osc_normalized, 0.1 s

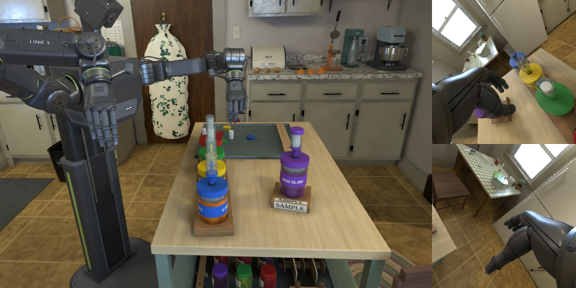R 478 -308 1185, 0 0 -100, 79 -62 0, 81, tips 13 -10 103, 18 89 104, 3 90 105, -11 90 102, -24 88 86. L 558 110 1115, -1 0 -100, -57 82 0, 35, tips 13 -16 104, 20 -63 105, 5 -63 105, -8 -34 55, -18 -33 50. Base. Camera 1059 -750 1447, -51 77 -39, 84 54 -2

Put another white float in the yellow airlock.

[0.000, 0.000, 0.000, 0.000, 0.000, 0.000, -1.00, 0.000, 0.000, 0.000, 0.000, 0.000, 0.000, 0.000, 0.000, 0.000, 0.000, 0.000, 0.000, 0.000, 0.000, 0.000, 0.069, 0.124, -0.035, -0.001, 0.002, 0.009, 0.14, 0.000, 0.000, 0.000, 0.000, 0.000, 0.000, 0.000, 0.000, 0.000, 0.000, 0.000, 0.000, 0.000, 0.000, 0.000, 0.000, 0.000, 0.000]
